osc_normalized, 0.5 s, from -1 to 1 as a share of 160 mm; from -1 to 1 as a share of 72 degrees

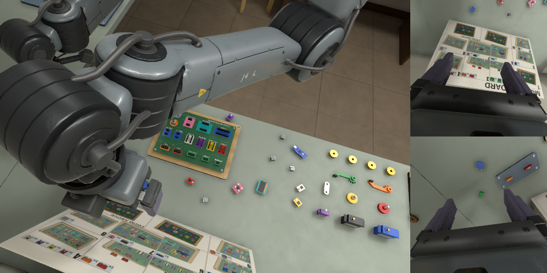R 343 -320 131, 0 0 -100, 40 92 0, 94. L 534 -54 325, 0 0 -100, 0 100 0, 94. Base. Camera 595 62 703, -45 -6 -89, -29 95 8

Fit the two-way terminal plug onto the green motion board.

[0.055, -0.019, -0.117, -0.147, -0.039, 0.484, 0.27, 0.000, 0.000, 0.000, 0.000, 0.000, 0.000, -1.00, 0.000, 0.000, 0.000]
